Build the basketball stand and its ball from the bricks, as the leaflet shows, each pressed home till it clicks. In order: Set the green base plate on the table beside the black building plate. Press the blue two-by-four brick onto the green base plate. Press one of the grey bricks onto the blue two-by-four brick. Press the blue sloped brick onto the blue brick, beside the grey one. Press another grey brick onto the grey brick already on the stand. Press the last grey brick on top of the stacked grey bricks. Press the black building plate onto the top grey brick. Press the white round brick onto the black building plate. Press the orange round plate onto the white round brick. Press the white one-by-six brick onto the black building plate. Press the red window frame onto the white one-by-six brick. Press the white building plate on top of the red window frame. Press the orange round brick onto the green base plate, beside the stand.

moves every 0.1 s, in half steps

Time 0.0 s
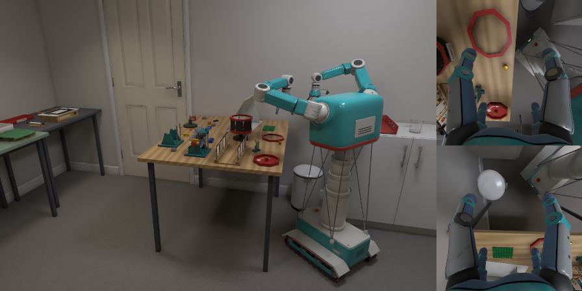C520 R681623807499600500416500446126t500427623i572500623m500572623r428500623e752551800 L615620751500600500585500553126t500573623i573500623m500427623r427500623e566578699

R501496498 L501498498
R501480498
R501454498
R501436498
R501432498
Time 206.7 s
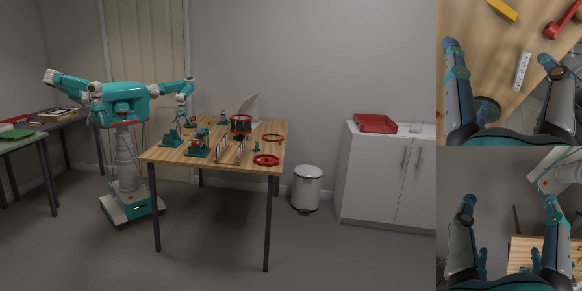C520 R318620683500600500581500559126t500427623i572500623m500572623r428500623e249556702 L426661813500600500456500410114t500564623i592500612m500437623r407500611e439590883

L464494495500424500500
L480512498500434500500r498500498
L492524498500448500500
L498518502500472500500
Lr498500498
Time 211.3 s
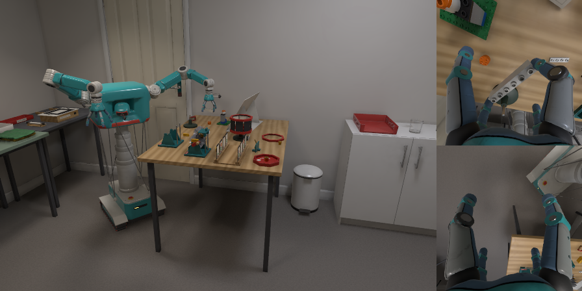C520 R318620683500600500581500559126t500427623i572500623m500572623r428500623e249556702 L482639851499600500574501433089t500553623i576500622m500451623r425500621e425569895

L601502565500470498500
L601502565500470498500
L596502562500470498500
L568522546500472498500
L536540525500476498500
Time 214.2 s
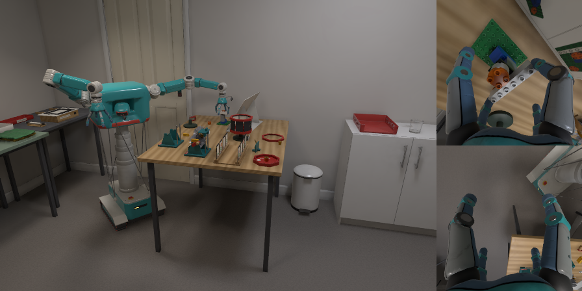C520 R318620683500600500581500559126t500427623i572500623m500572623r428500623e249556702 L507650868500600500591500458089t500553623i575500622m500451623r425500621e437589887

L500508502
L500516502
L500522500
L500524500
hold
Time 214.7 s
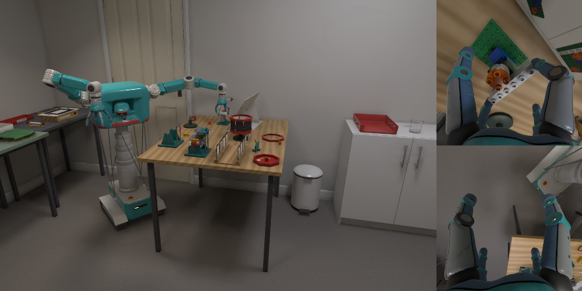C520 R317620683500600500581500558126t500427623i572500623m500572623r428500623e249556702 L507651868501600500591499458089t500553623i575500622m500451622r425500621e437589887

Lt500470495
L502508500t500471495m500541489
L500494500
L500494500t500472496m500540490
hold
L500496502
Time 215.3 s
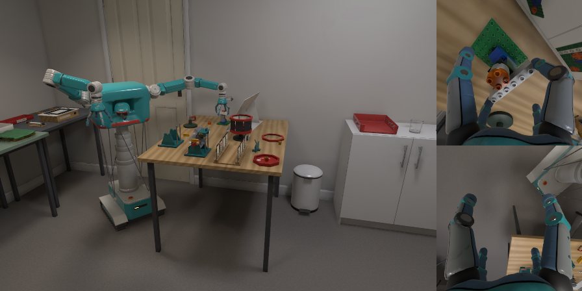C520 R318620683500600500581500559126t500427623i572500623m500572623r428500623e249556702 L507650868500600500591500458089t500554623i575500622m500451622r425500621e437589887

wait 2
Lt500471496m500541489
Lt500485499m500522497
Lt500500499m500500501
Lt500501500m500499500
Lt500502500m500497500
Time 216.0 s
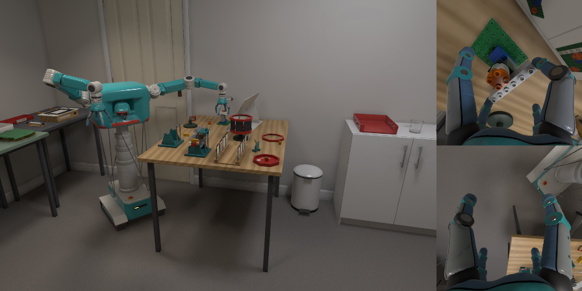C520 R318620683500600500581500559126t500427623i572500623m500572623r428500623e249556702 L507650868500600500591500458094t500556623i575500622m500449623r425500621e437589887

Lt500503501m500497500
Lt500507501i506500497m500489500r494500497
Lt500508500i512500494m500490500r489500494
Lt500504500i514500492m500493500r485500491
Lt500499499i511500493
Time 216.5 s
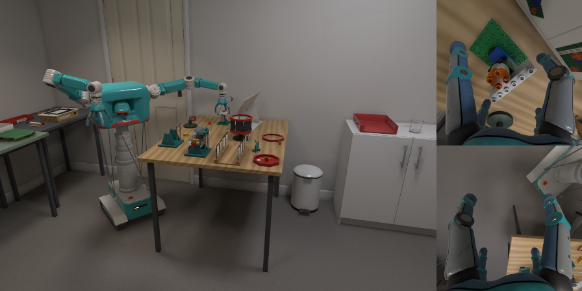C520 R318620683500600500581500559126t500427623i572500623m500572623r428500623e249556702 L507650868500600500591500458111t500563624i588500616m500439623r414500616e437589887

Li506500495r492500494
L500488502i505500496r494500496
L500472502
L498458500r497500498
L498456500r497500498
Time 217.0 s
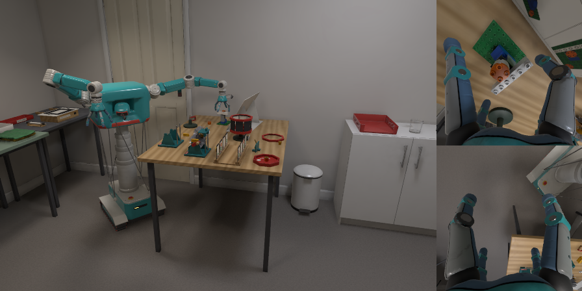C520 R318620683500600500581500559126t500427623i572500623m500572623r428500623e249556702 L507644868500600500591500458108t500561623i591500613m500439623r406500610e437587887

L500466502i503500497
L500482502i503500497
hold
Li503500498
hold
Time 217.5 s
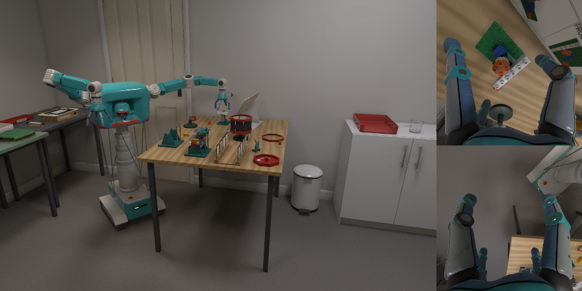C520 R318620683500600500581500559126t500427623i572500623m500572623r428500623e249556702 L507641868500600500591500458108t500561623i592500613m500439623r403500608e436586886

L498484500
L493460495i504500496
L476452479
L447470451
L423490434
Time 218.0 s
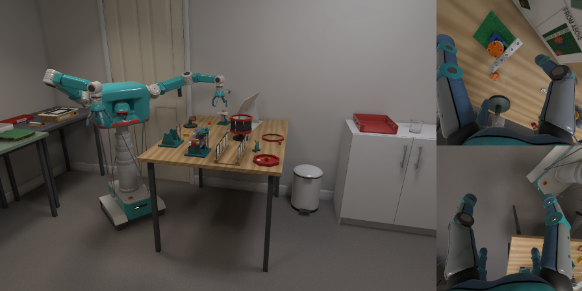C520 R318620683500600500581500559126t500427623i572500623m500572623r428500623e249556702 L499634861501600500591500458109t500561623i596500609m500439623r403500608e433581889

L416498428
L417500426
L417502424
L426500432
L439500447
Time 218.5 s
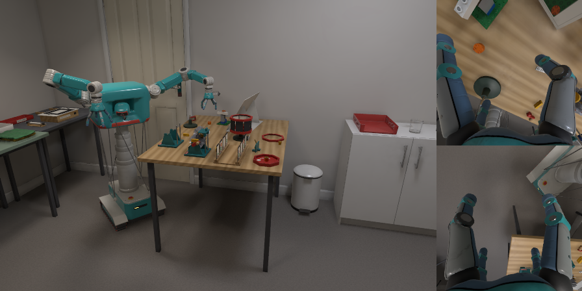C520 R318620683500600500581500559126t500427623i572500623m500572623r428500623e249556702 L477634841501600500591500458109t500561623i596500608m500439623r403500608e427572893

L460498466
L481498484
L495498497
hold
hold
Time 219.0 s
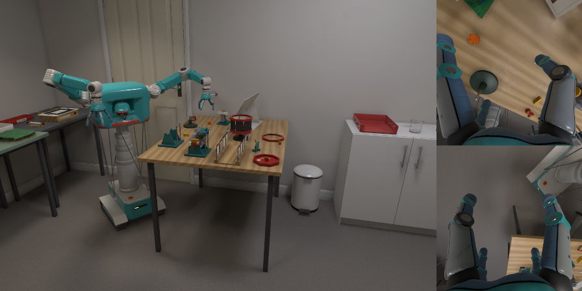C520 R318620683500600500581500559126t500427623i572500623m500572623r428500623e249556702 L474634838500600500591500458109t500561623i596500608m500439623r403500608e427571893

B502500503
B508500512
B516500526
L502500500 B525501539
R504498499 L501500502500498500500 B533502550
